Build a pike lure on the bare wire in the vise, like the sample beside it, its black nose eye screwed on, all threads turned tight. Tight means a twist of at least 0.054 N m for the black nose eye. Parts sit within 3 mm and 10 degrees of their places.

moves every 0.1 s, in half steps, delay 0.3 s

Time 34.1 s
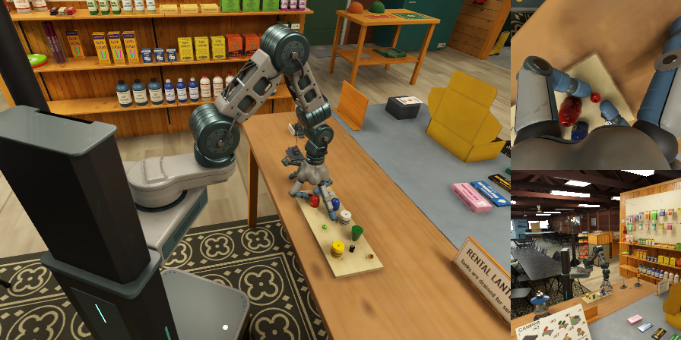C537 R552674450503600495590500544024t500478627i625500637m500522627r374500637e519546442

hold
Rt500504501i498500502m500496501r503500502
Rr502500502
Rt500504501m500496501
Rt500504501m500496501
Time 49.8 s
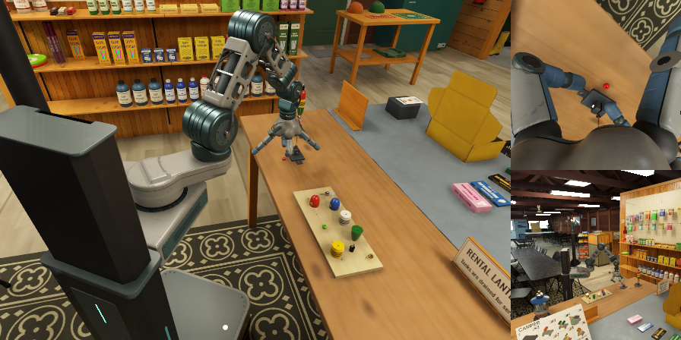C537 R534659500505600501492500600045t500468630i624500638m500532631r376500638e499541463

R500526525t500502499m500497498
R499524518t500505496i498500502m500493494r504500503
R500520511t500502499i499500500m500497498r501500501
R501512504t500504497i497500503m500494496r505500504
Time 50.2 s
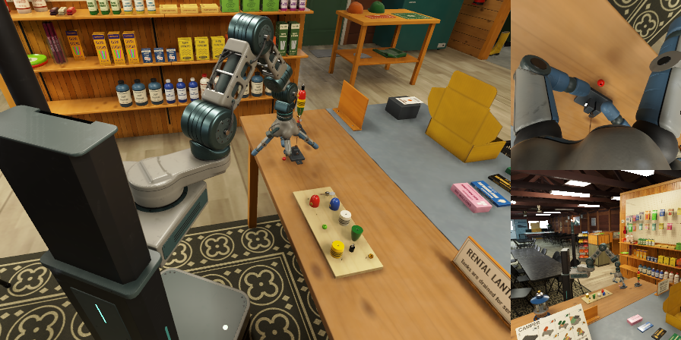C537 R534664506509600501492500600027t500477627i624500638m500524627r376500638e499545469

Rt500500501i501500499m500500502r499500499
Rt500498502m500503503r498500498
hold
hold
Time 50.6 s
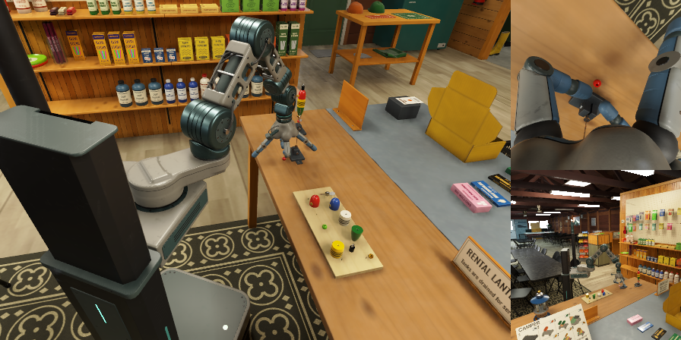C537 R534666508509600501492500600019t500481625i622500640m500519623r379500641e499547471

R500514500m500501501
R501528501
R503538503
R503538503
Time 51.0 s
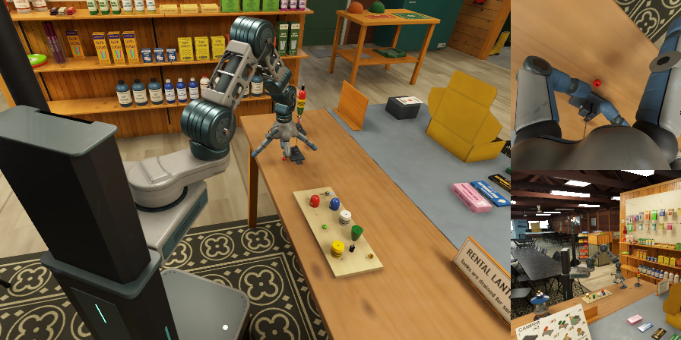C537 R534666508509600501492500600025t500478627i624500639m500522627r377500638e499547471

R501532501
R500526500
R500522500
R500518500
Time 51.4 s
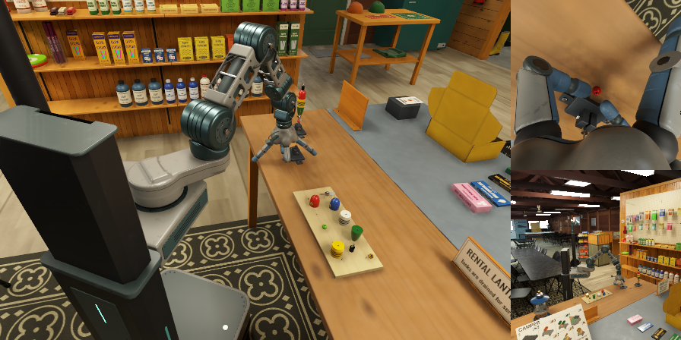C537 R535674508509600501492500600025t500478627i624500639m500522627r376500638e502552475

R501510501
hold
R500504500500500497500i499500501
hold
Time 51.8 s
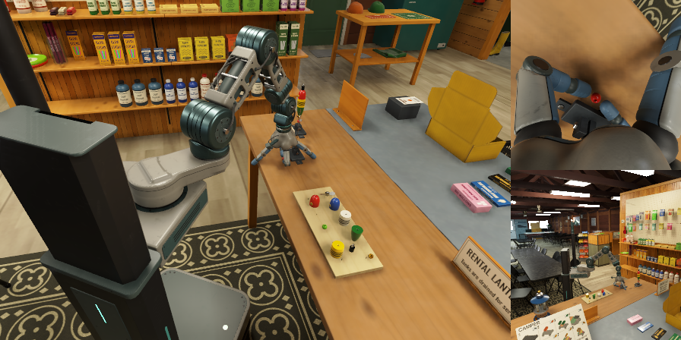C537 R535677508508600501492500600025t500478627i625500637m500522627r376500638e503554476

hold
Rt500505500m500495500
hold
hold
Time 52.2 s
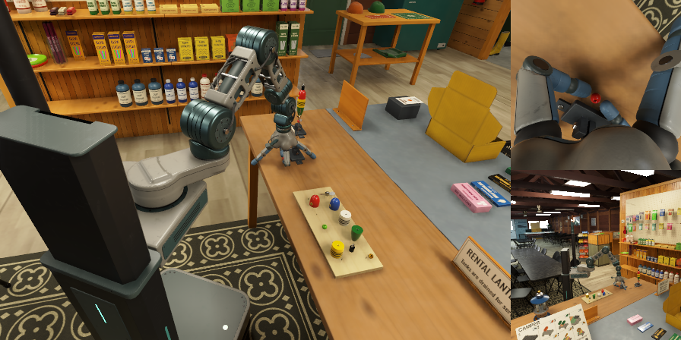C537 R535677509509600501491500600025t500478627i626500637m500522627r376500638e503554476

Rt500505500m500495500
Rm500495500
Rt500505500m500495500
Rt500500499i498500502m500499499r500500501
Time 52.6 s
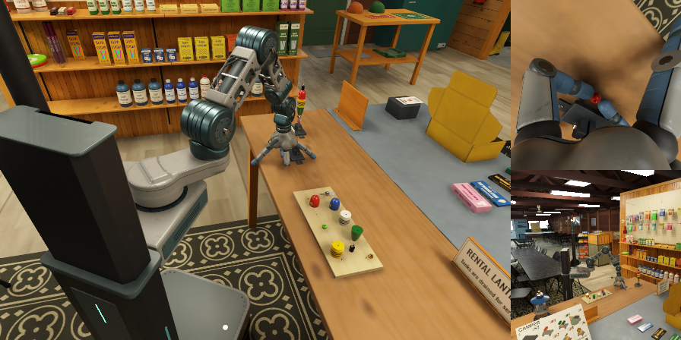C537 R535677509509600501492500600016t500483627i626500636m500518627r376500638e503554476

Rt500500498i495500505m500498497r505500504
Ri493500507r507500506
Rt500502499m500497498r507500506
R503502500i493500507r507500505
R503500500
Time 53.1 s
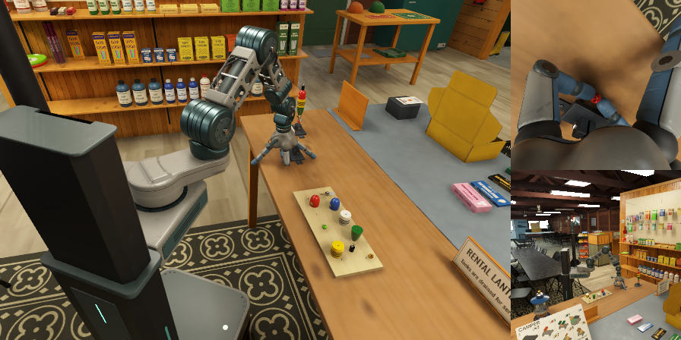C537 R534677509509600501491500600011t500485627i625500637m500515627r378500640e503554476

R503496500i492500506r507500505
R503490500
R503482500i493500506r505500504
R501474499i493500505r505500504
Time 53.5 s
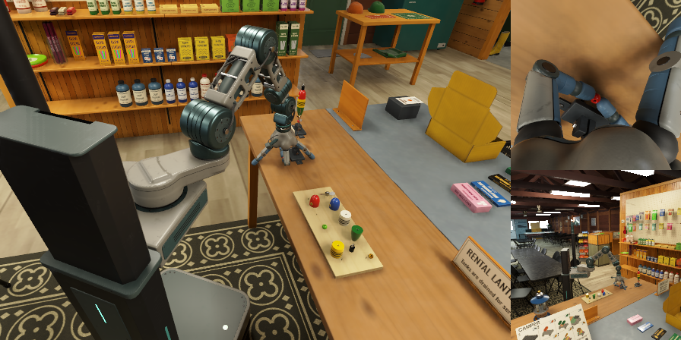C537 R534676509509600501491500600011t500485627i623500639m500515627r383500643e502553476

R497478497i493500505r505500504
Ri493500505r505500503
Ri493500505
hold
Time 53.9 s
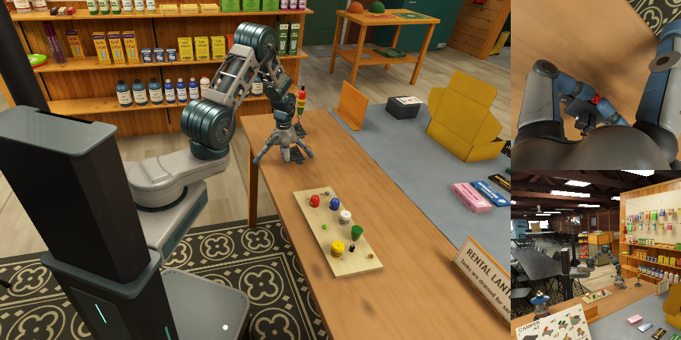C537 R535672508510600501492500600011t500485627i617500644m500515627r388500648e501551474

hold
R500488500e496490484
R497474497
R493454493499500501500
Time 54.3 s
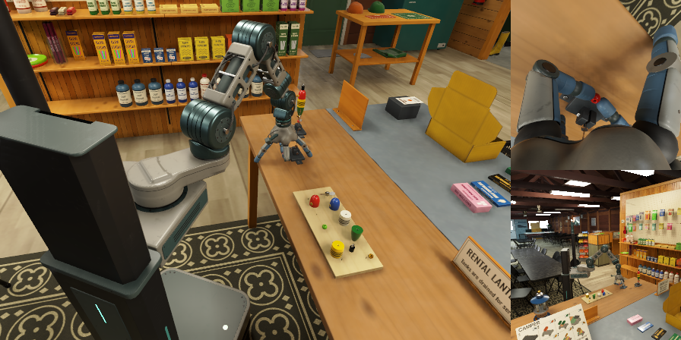C537 R534671508509600501492500600011t500485627i612500648m500515627r393500651e501550474

R489440494499500504500
R490424496500500506500
R493416493499500507500
R496412496497500509500
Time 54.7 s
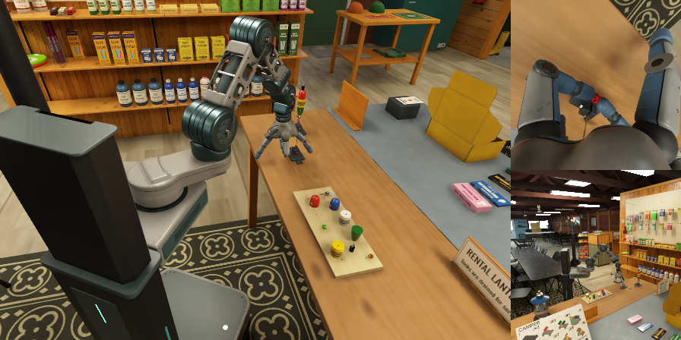C537 R533662507508600501492500600011t500485627i608500650m500515627r393500651e498544468

R497412500499500510500
R501412501500500508500
R509412503499500507500
R513412510
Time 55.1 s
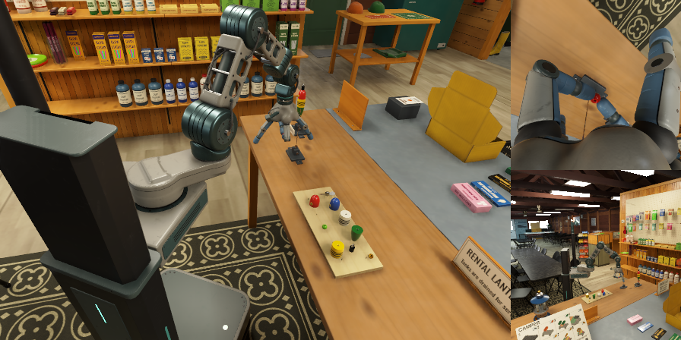C537 R531643507503600501491500600011t500485627i608500650m500515627r393500651e493537460

R520416514
R531422520
R543434528
R547458532
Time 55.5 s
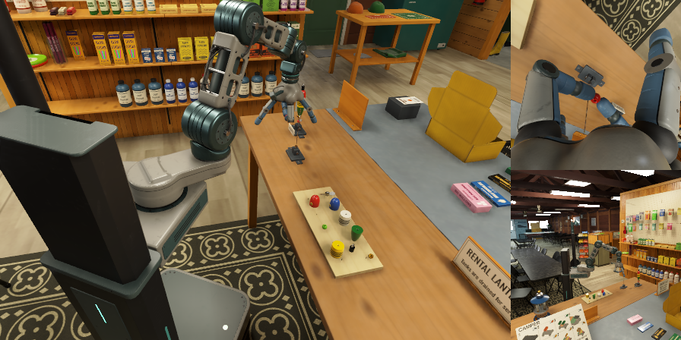C537 R534624508500600500491500600011t500485627i608500650m500515627r393500651e491534456

R544482529
R537500522
R527508518
R516506510
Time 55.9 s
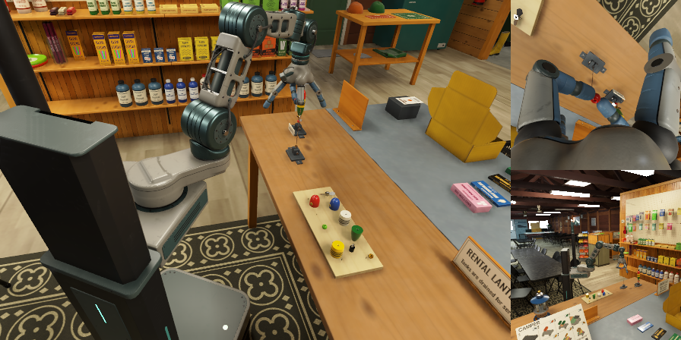C537 R542614514500600500491500600011t500485627i608500650m500515627r393500651e495538461

R504504504
hold
hold
R501514501
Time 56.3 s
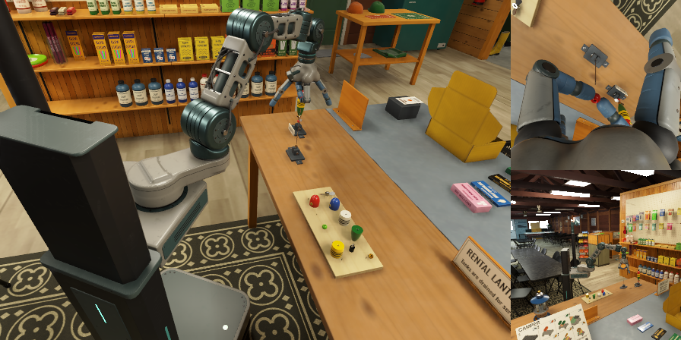C537 R546614516500600500491500600011t500485627i608500650m500515627r393500651e498541464

R501526501
R501534501
R500532500
R500524500
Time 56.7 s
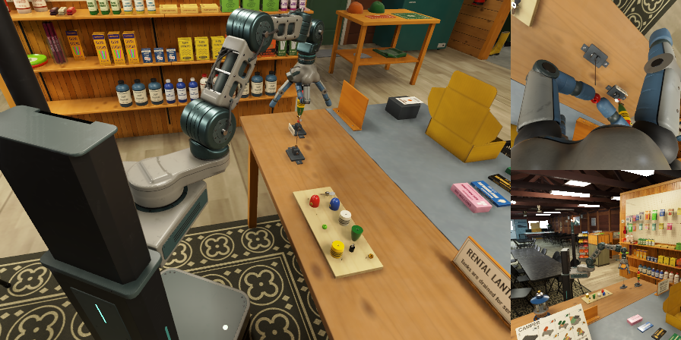C537 R546617516500600500491500600011t500485627i608500650m500515627r393500651e498541464

R499518499
R500516500
R500516500
R500518500
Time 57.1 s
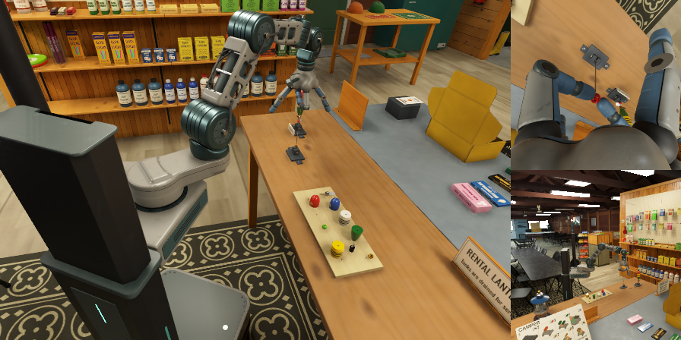C537 R546621516500600500491500600011t500485627i608500650m500515627r393500651e499542465

R500524500
R500536500
R500548500
R500556500
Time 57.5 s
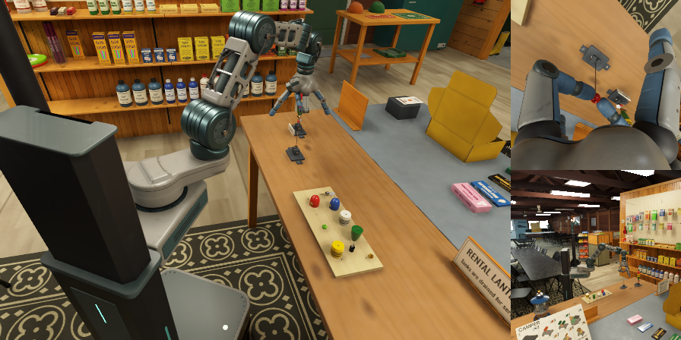C537 R546625516500600500491500600011t500485627i608500650m500515627r393500651e499543465

R500560500
R500554500
R500546500
R500528500
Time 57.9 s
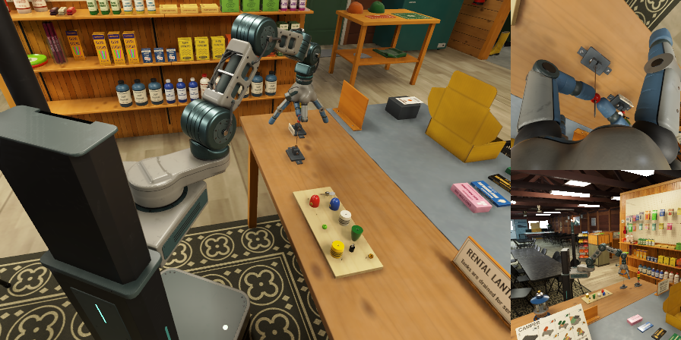C537 R546636516500600500491500600011t500485627i608500650m500515627r393500651e501545467

hold
hold
hold
Rt500500503m500500503r499500500
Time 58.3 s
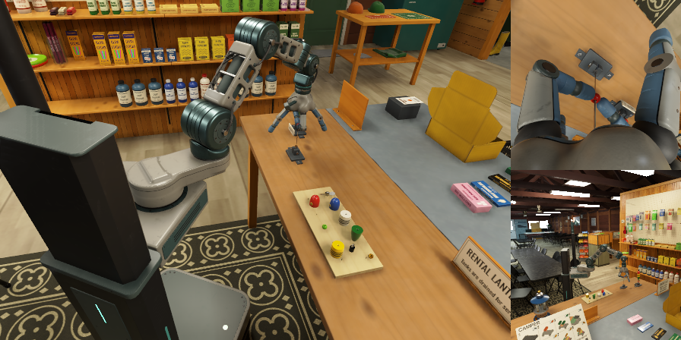C537 R546642516500600500491500600011t500485627i608500650m500515627r393500651e503547468

Rt500487518i504500497m500515520r495500497
Rt500461530i510500492m500545532r489500492
Rt500433526i514500490m500565527r486500490
Rt500440511i512500490m500560511r488500491
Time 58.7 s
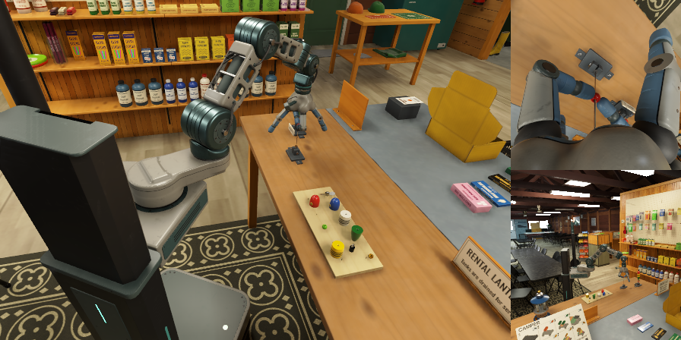C537 R546642516500600500491500600017t500482634i609500650m500518634r392500650e503547468

Rt500464499r492500494
Rt500486497m500517497
Rt500494498m500509498
hold
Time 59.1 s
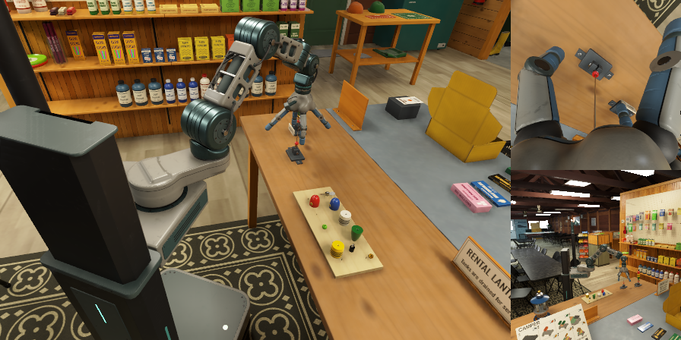C537 R546642516500600500491500600152t500413659i623500639m500584660r377500640e503547468

R500494500t500511499m500490499
R500478500t500512500m500489500
R500456500t500511500m500490500
R500436500t500511500m500490499
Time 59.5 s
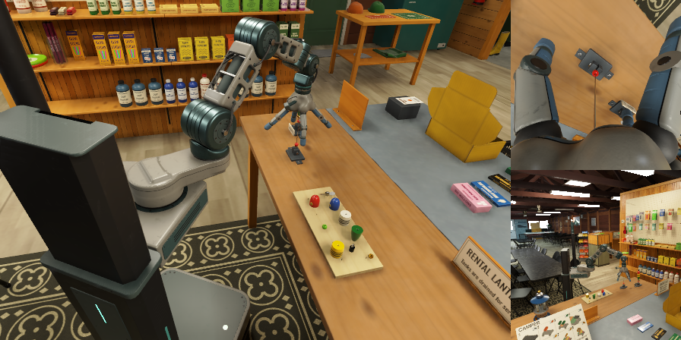C537 R546642516500600500491500600160t500410658i624500638m500590658r376500638e502547468

R500414500t500512500m500490500
R500398500t500511500m500490500
R506406483500502500500t500511500m500489500
R514438452500504500500t500511500m500489500
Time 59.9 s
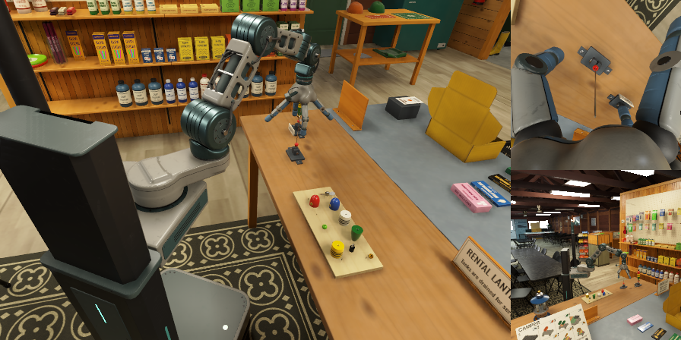C537 R546628516500600500492500600129t500427658i624500638m500575658r376500638e500543465

R525476421499510501500t500511500m500489500
R532508402499514501500t500512500m500489500e511480435
R533530395500516500500t500512500m500489500e512484433
R533540392500516500500t500512500m500489500
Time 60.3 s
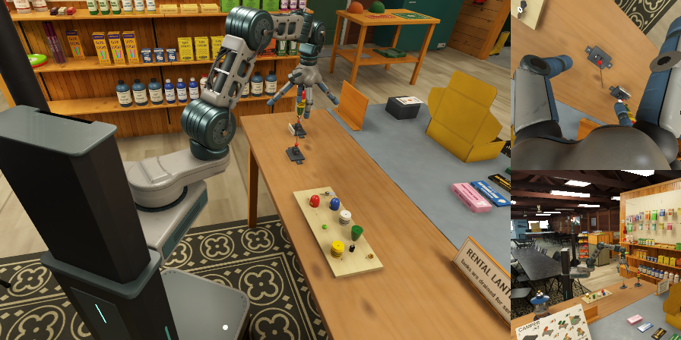C537 R548614510501600500494500600106t500439658i624500638m500564658r376500638e498539461

R530548398500516500500t500512500m500488500
R530554401500516500500t500513500m500488500
R530558404500516500500t500513500m500487500
R529564405499516501500t500513500m500487500
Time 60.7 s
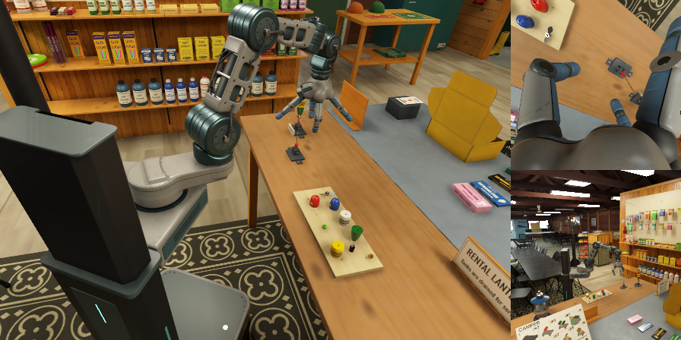C537 R556621486500600500507500600074t500456658i624500638m500550658r376500638e500535445

R528570412499516501500t500513499m500486499
R526576416500516500500t500506499m500486499
R523576425500518500500t500506500m500487500
R518572439499518499500t500504499m500495498
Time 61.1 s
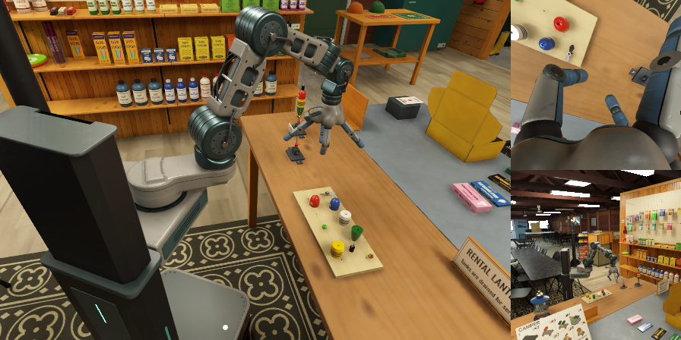C537 R561633468500600500517500599046t500471658i624500638m500536658r376500638e504536439

R514562457499514499500t500514494i497500502m500484492r503500502
R508548472500510497500t500503499i499500500m500494498r501500500
R504530484501508499500t500509496i497500503m500483493r503500503
R501514493500504500500t500494503i502500498m500505504r498500498
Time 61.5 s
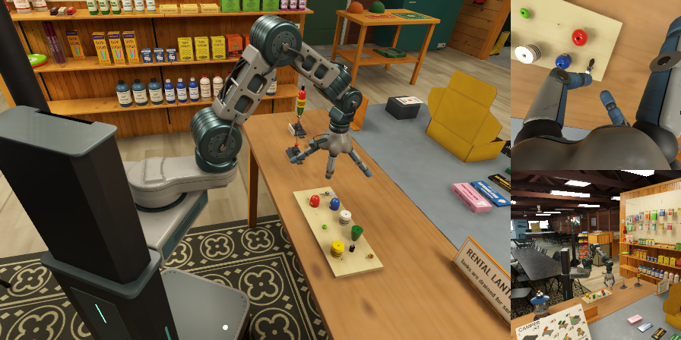C537 R566648454499600500529500596025t500479657i624500638m500523657r376500638e512539434

Rt500502499i500500501m500497499r500500501
Rt500493503i502500498m500509505r498500498
Rt500495502
R499504501
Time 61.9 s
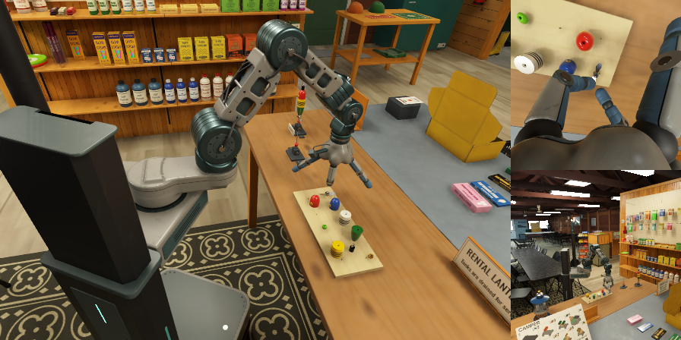C537 R567653451500600500533500594011t500484655i623500639m500514654r377500639e516542433

R499516501t500498501
R499530501
R500544500
R500548500
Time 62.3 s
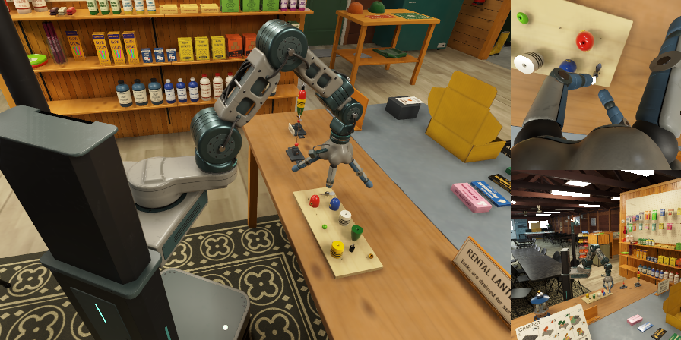C537 R567653451500600500533500594022t500479657i624500638m500520657r376500638e516542433

R500542500
R500532500
R500522500
R500514500
